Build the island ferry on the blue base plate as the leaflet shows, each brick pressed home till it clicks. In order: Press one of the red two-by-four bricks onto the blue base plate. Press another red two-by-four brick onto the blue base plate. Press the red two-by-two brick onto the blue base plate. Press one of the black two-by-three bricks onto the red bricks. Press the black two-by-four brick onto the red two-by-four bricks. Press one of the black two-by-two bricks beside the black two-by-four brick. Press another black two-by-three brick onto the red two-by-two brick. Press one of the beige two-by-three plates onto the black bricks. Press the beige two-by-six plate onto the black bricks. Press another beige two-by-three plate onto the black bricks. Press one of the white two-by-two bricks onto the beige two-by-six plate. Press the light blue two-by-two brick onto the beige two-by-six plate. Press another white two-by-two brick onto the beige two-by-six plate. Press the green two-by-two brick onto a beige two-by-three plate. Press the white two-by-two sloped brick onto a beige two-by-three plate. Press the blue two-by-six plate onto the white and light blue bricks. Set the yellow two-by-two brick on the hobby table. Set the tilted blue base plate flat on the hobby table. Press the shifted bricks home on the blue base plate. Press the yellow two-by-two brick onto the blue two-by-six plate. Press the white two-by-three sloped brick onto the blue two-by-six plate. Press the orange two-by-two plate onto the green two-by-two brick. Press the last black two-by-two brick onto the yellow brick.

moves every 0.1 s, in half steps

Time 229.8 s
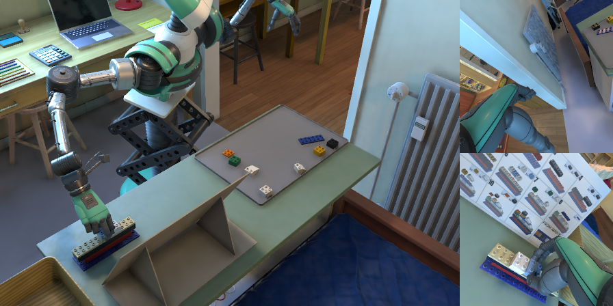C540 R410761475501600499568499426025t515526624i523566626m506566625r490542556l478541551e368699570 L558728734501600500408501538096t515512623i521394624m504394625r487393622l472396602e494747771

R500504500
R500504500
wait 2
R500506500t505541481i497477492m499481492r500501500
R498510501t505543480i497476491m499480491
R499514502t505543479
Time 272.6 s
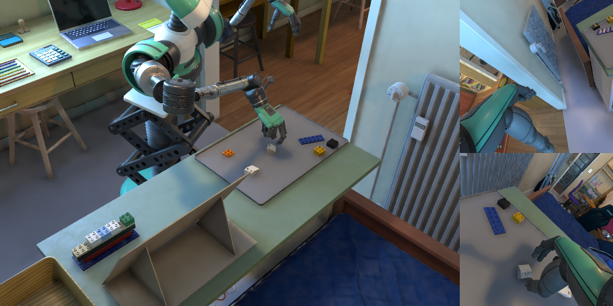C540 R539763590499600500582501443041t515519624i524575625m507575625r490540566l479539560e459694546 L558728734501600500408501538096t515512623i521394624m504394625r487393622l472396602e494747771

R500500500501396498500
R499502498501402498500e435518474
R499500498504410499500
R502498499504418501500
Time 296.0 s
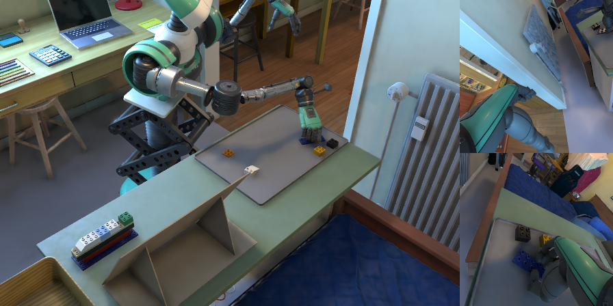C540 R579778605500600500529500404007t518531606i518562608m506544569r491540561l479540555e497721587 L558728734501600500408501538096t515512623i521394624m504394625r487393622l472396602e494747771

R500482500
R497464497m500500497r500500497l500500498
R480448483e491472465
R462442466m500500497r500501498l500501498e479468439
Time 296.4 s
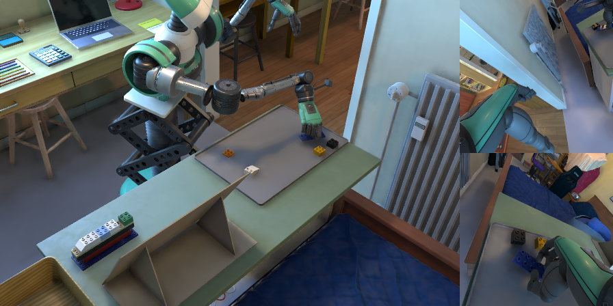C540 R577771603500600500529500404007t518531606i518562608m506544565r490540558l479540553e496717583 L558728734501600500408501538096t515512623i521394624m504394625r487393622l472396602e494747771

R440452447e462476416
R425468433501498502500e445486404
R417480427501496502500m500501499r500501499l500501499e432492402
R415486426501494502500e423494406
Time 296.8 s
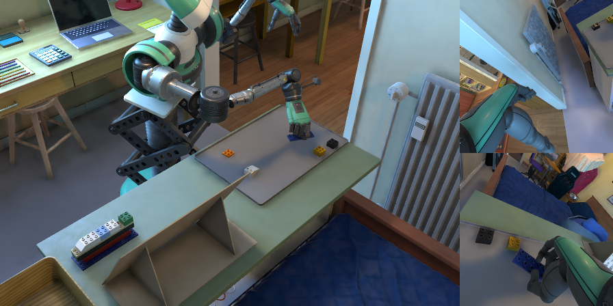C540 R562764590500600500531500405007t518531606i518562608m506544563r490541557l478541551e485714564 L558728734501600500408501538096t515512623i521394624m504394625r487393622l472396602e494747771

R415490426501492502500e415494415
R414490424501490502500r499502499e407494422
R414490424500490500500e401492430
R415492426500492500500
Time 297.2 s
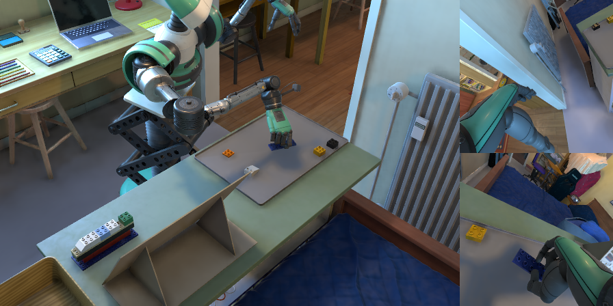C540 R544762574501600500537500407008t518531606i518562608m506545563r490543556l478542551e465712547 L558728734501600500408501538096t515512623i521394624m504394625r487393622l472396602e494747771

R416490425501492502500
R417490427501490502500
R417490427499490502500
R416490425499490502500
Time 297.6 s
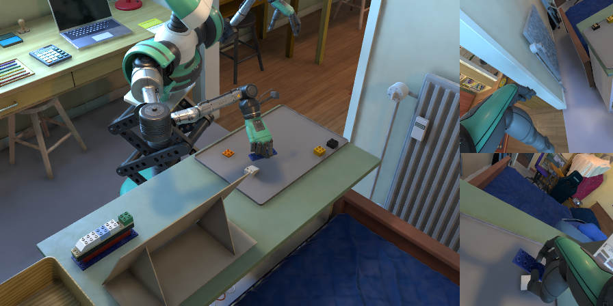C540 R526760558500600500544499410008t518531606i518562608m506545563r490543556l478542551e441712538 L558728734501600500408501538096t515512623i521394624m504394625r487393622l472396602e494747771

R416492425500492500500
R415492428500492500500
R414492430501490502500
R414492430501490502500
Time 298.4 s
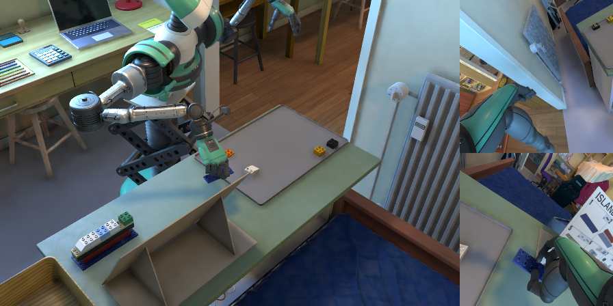C540 R489756528500600500556499417008t518531606i518562608m506545563r490543556l478542551e388710548 L558728734501600500408501538096t515512623i521394624m504394625r487393622l472396602e494747771

R409494436500492500500
R409494436500492500500e428504564
R407492436500490500500e440508562
R406492439500490500500e452508556
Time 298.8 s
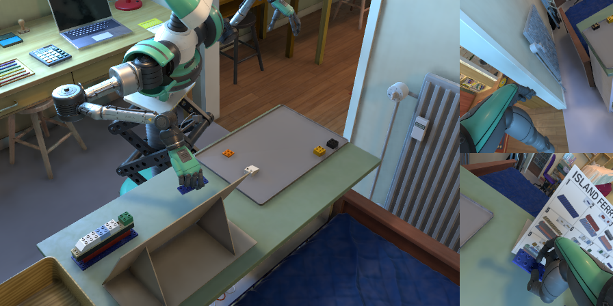C540 R469755514501600500562499421008t518531606i518562608m506545563r490543556l478542551e373710562 L558728734501600500408501538096t515512623i521394624m504394625r487393622l472396602e494747771

R406494439498490501500e459506552
R408494438498490501500e469506543
R408494438500490500500e479508534
R408492438500492500500e485510526
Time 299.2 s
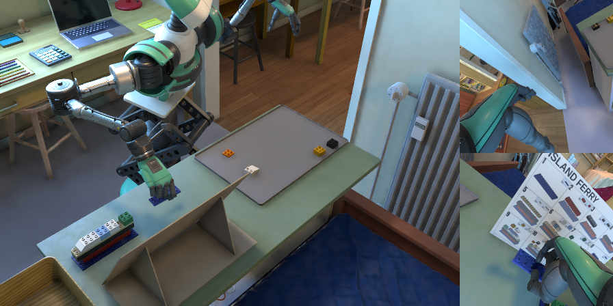C540 R448754501501600499567499426008t518531606i518562608m506545563r490543556l478542551e366712572 L558728734501600500408501538096t515512623i521394624m504394625r487393622l472396602e494747771

R408494438500492500500e492512515
R406492439498492501500e496512507
R406494439499494502500e500512500
R408496438
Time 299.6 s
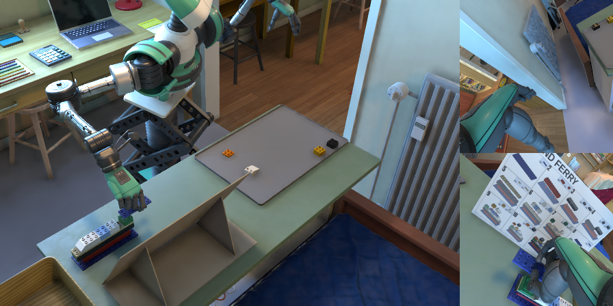C540 R428752488501600499571499430008t518531606i518562608m506545563r490543556l478542551e364714574 L558728734501600500408501538096t515512623i521394624m504394625r487393622l472396602e494747771

R413502443
R423506448
R440514460
R456522472
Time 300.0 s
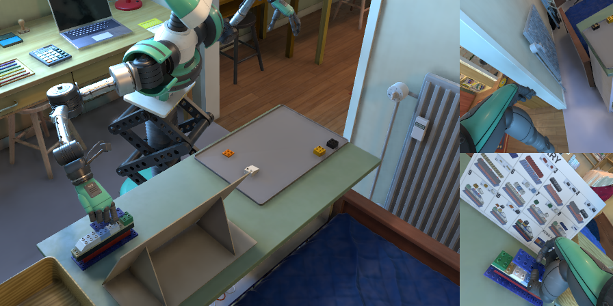C540 R412754477501600499571499430008t518531606i518562608m506545563r490543556l478542551e366716571 L558728734501600500408501538096t515512623i521394624m504394625r487393622l472396602e494747771

R477526486
R494522495
R500514500500500500500
hold
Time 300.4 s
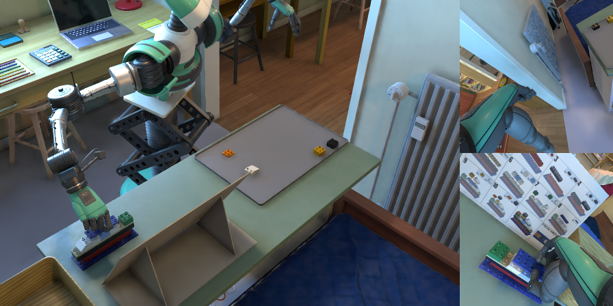C540 R409759475501600499571499430008t518531606i518562608m506545563r490543556l478542551e367717570 L558728734501600500408501538096t515512623i521394624m504394625r487393622l472396602e494747771

hold
hold
R498502501500498500500t499503499i501494497
R496508501
R496510501
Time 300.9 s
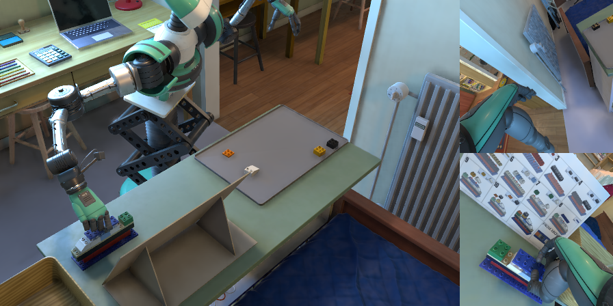C540 R408760475501600499572499431008t517531607i518562608m506545563r490543556l478542551e367717570 L558728734501600500408501538096t515512623i521394624m504394625r487393622l472396602e494747771

R498508501
R499506502
R501504502
R500502500
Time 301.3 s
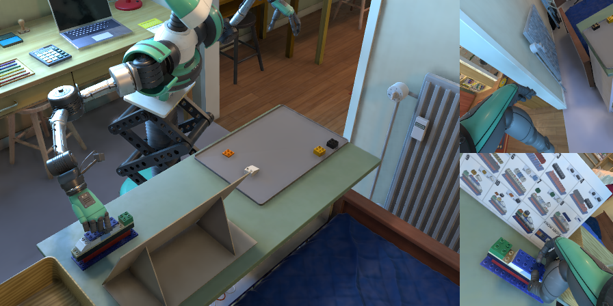C540 R408761475501600499572499430008t517530607i518562608m506545563r490543556l478542551e367718571 L558728734501600500408501538096t515512623i521394624m504394625r487393622l472396602e494747771

hold
hold
R500506500
R500510500
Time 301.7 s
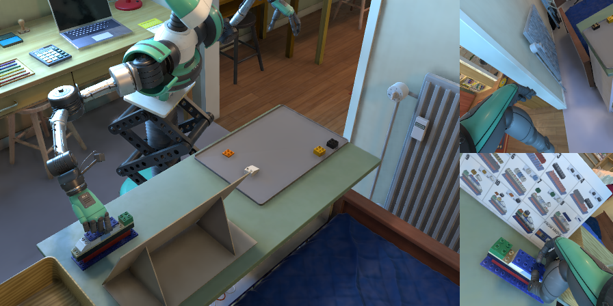C540 R408761475501600499572499430008t517530607i518562608m506545563r490543556l478542551e367718571 L558728734501600500408501538096t515512623i521394624m504394625r487393622l472396602e494747771

R498514501
R498518501
R498522501500500500500
R498526501
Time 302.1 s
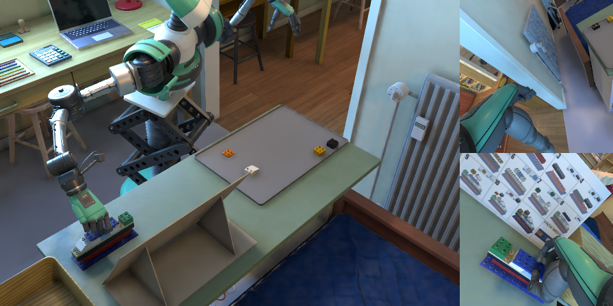C540 R408761475502600498572497430008t517531606i518563607m506545563r490543556l478542551e366718571 L558728735501600500408501538096t515512623i521394624m504394625r487393622l472396602e494747771

R498530501502498499500t501504499i501494499
R498534501502498499500
R498538501
R498544501
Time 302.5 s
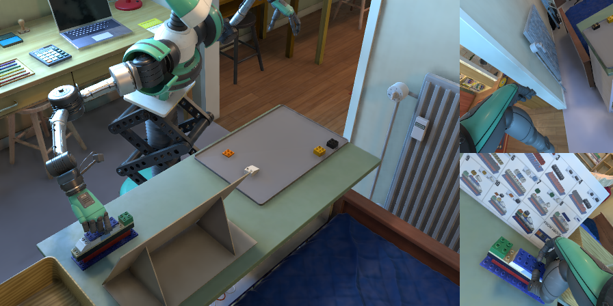C540 R408762475503600497572495430008t517531605i518564606m506545563r490543556l478542551e366719571 L558728735501600500408501538096t515512623i521394624m504394625r487393622l472396602e494747771

R496548501502500501500
R500508492502500499500
hold
hold
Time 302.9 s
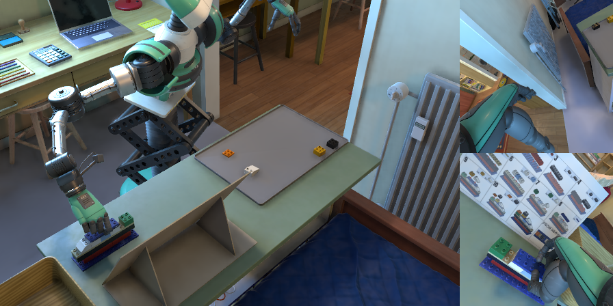C540 R408761474504600497572495430008t517531606i518563607m506545563r490543556l478542551e367719571 L558728734501600500407501538096t515512623i521394624m504394625r487393622l472396602e494747771

R498510501
hold
hold
R498510501501500502500
R498514501
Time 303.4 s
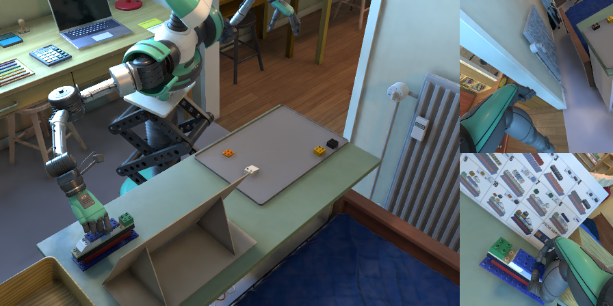C540 R408761475504600497572495430008t517531606i518563607m506545563r490543556l478542551e366719571 L558728734501600500407501538096t515512623i521394624m504394625r487393622l472396602e494747771

R496518501500500500500 L499500498
R496524501
R496528501500500500500
R495532504500500500500
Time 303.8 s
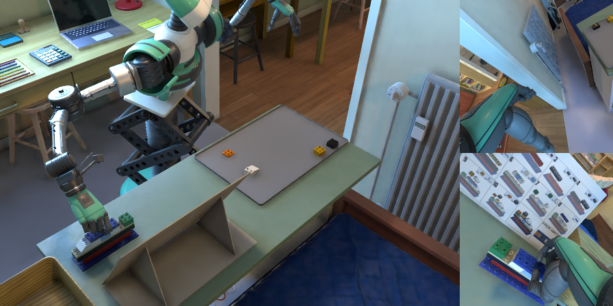C540 R408762475505600495571493430008t517532605i518564607m506545563r490543556l478542551e366719572 L558728735501600500408501538096t515512623i521394624m504394625r487393622l472396602e494747771

R495536504500500500500
R494540502500498500500
R496546501
R496550501502498501500
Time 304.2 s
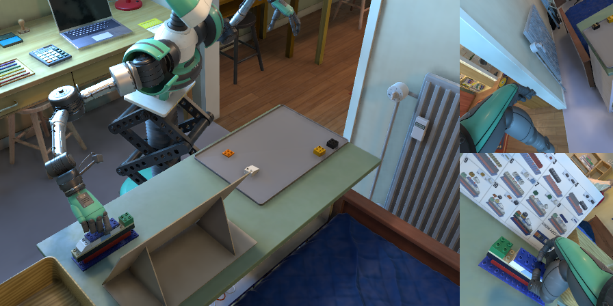C540 R408762475507599493571490431007t517533603i518565606m506545563r490543556l478542551e366721573 L558728735501600499408501538096t515512623i521394624m504394625r487393622l472396602e494747771

R495554504502500501500
R495558504
R500508492502500499500
R500508492502500499500
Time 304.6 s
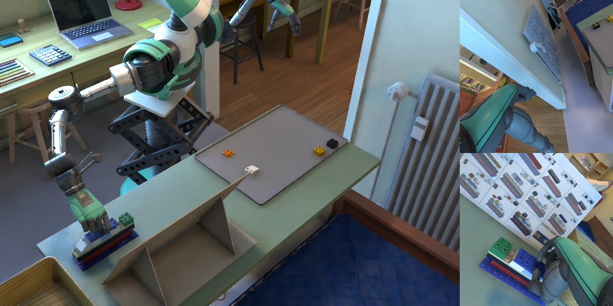C540 R408761474508599492571489430007t516532605i518563607m506545563r490543556l478542551e365721574 L558728735501600500407501538096t515512623i521394624m504394625r487393622l472396602e494747771

R500514492
hold
hold
R498516499501500502500
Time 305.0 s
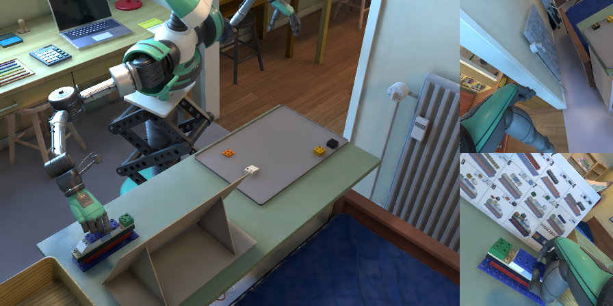C540 R409762474509599492570488430007t516532604i518563607m506545563r490543556l478542551e365721573 L558728735501600500407501538096t515512623i521394624m504394625r487393622l472396602e494747771

R498514499
R496508499
R496502499
R498500499
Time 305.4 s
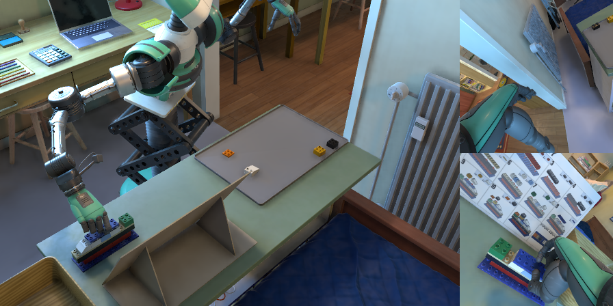C540 R408761474508599492571489430007t517531606i518562608m506545563r490543556l478542551e365721574 L558728734501600500407501538096t515512623i521394624m504394625r487393622l472396602e494747771

R498502499500502500500
R498502499500504500500
hold
R500504500
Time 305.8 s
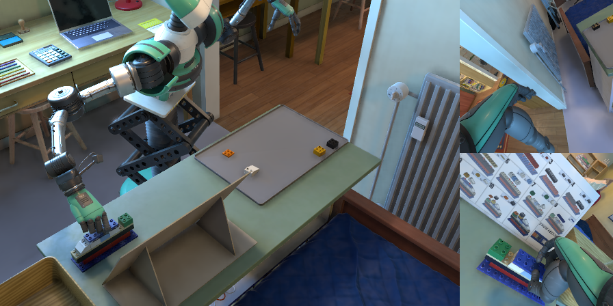C540 R408761474508599492569489429007t517531606i518562608m506545563r490543556l478542551e365720574 L558728734501600500408501538096t515512623i521394624m504394625r487393622l472396602e494747771

R500506500
hold
hold
R500508500
R498512501
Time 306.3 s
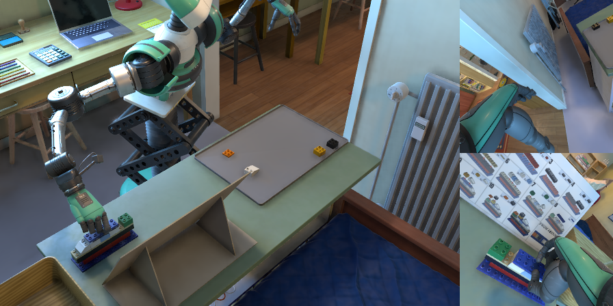C540 R408761474508599492569488429007t517531606i518562608m506545563r490543556l478542551e365720574 L558728734501600500408501538096t515512623i521394624m504394625r487393622l472396602e494747771

R498516501
R499520502
R499524502
R499528502503500503500
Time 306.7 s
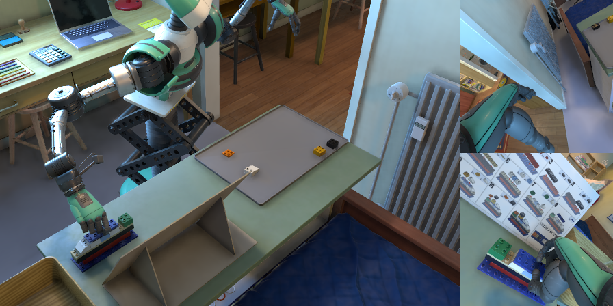C540 R408762474509599491569488429007t516532605i518563607m506545563r490543556l478542551e365721574 L558728735501600500408501538096t515512623i521394624m504394625r487393622l472396602e494747771

R499532502
R499536502
R497540503
R497542503
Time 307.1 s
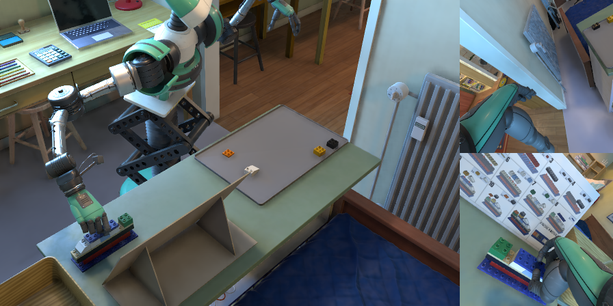C540 R408762474508599491569487428007t516533604i518564606m506545563r490543556l478542551e365721574 L558728735501600500408501538096t515512623i521394624m504394625r487393622l472396602e494747771

R497546503
R497548503
R497552505506498505500
R500506492502500499500t502500503i501493501
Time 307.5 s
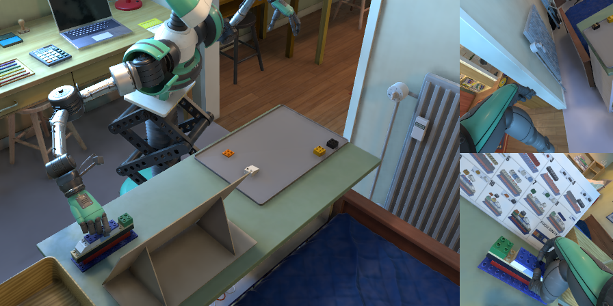C540 R408763474509599490568487428006t516534602i518566605m506545563r490543556l478542551e365721574 L558728735501600499408501538096t515512623i521394624m504394625r487393622l472396602e494747771

R500506494503500503500i501492501m500500501r500500501l500500501
R501510496501500502500
hold
Rm500500502r500499501l501499501
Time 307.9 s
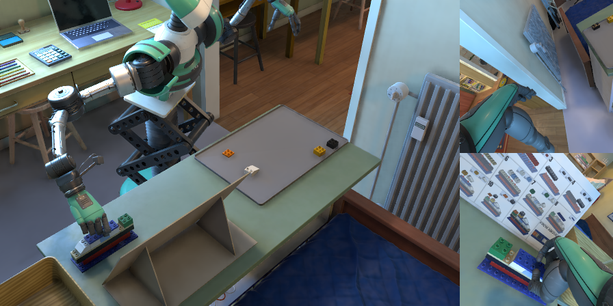C540 R408763474508599492568488428007t516532604i518563608m506545564r490543557l478542552e365720574 L558728734501600500407501538096t515512623i521394624m504394625r487393622l472396602e494747771

hold
hold
R501508502503498503500t500501500i500497499m500500499
R499502502t500499500i500499500r500501499l499501500
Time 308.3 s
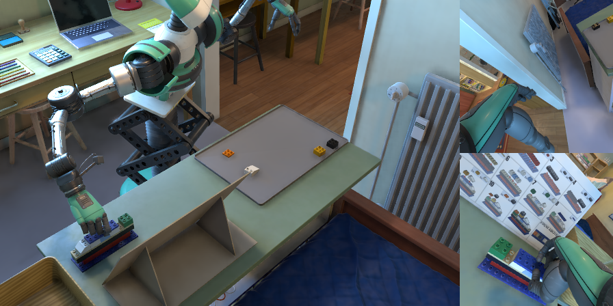C540 R408762474507599493569490428007t516532605i518563608m506545565r490542558l478541552e365720574 L558728734501600500408501538096t515512623i521394624m504394625r487393622l472396602e494747771

Ri500501500
R500500500t500497500i500502500
Rt500497501i500503500
R500498500t500496500i500505500l501500500
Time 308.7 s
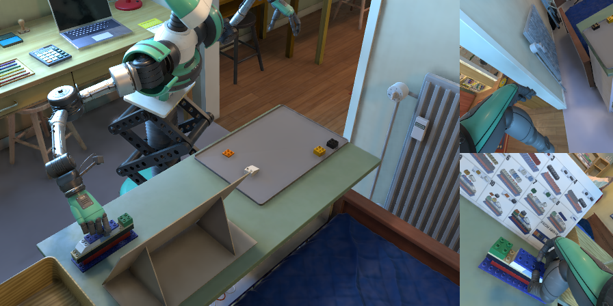C540 R408763474507600493569490428010t516529605i518565607m506544564r490543557l477542552e365720574 L558728734501600500408501538096t515512623i521394624m504394625r487393622l472396602e494747771

R500486500t500495500i499507500m500499504r500498503l501500501
R500470500t500495501i499507500m500499507r500497504l501498503
R502460499i499505500m500499507r500498507
R500462500i499502500m500500506l501497504
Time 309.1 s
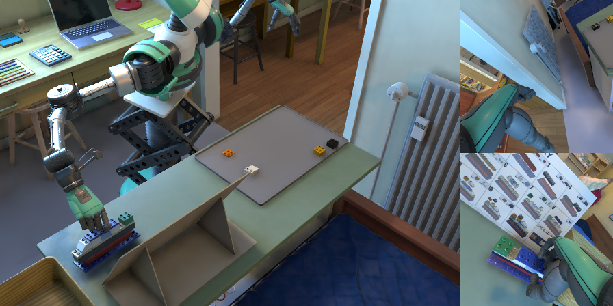C540 R408757474507600493569490429019t516524606i517573608m506543571r490540562l478540555e365718573 L558728734501600500408501538096t515512623i521394624m504394625r487393622l472396602e494747771

R500474500t501499501r500500504
R500488500i500499500r500500502l501499503
Rm500500501r500500502
Ri500498499m500500501
